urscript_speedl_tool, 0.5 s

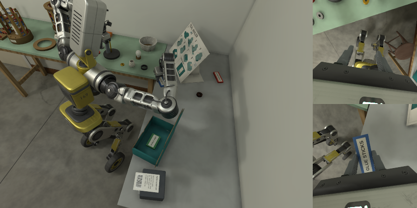R 83 752 789, -9 97 25, 95 0 32, 38. L -295 667 960, 0 100 0, 76 0 -65, 63. Base. Camera 907, 6 79 61, 100 -7 0

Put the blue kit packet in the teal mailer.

speedl(in_tool([0.000, 0.000, 0.000, 0.00, 0.00, 0.00]), a=5) # right
rq_move(176) # right
speedl(in_tool([0.000, 0.000, 0.000, 0.00, 0.00, 0.00]), a=5) # left
rq_move(109) # left
set_base([-0.010, 0.000, -0.017])
